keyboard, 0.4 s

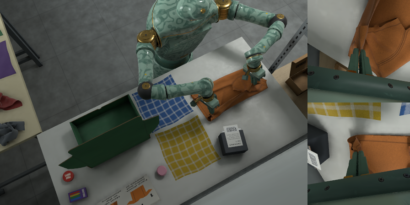R 258 1356 485, 28 91 -30, -55 41 72, 2. L 499 1316 640, 27 94 -22, -55 34 76, 4. Base. Camera 2210, -4 93 37, 100 5 0

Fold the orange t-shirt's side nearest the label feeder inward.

R> a8 f3 w13 k6 q5 l1 x2 L> a12 f15 w22 k4 q7 l2 z2
